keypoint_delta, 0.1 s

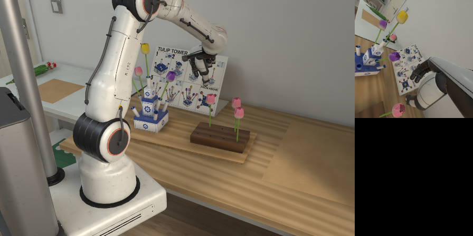R 91 578 1393, 12 96 26, -30 -22 93, 52, tips 21 30 177, 34 103 178, 9 103 178, -14 57 93, -31 55 84. Base. Camera 850, -1 49 87, 100 2 0

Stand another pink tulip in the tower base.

R517517475511499497511497506t500500500r500500500l500500500
